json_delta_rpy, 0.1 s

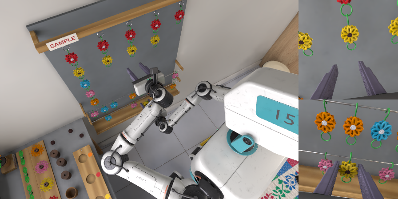R 590 -34 44, 90 -22 -37, -24 -97 0, 45. L 595 18 459, 90 -23 -37, -25 -97 0, 52. Base. Camera 144 354 1190, 34 -33 -88, -69 -73 0

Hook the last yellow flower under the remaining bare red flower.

{"right": {"position": {"x": -5.2, "y": -8.5, "z": 20.7}, "grip": 0.34}, "left": {"position": {"x": 2.6, "y": 11.0, "z": -19.2}}}
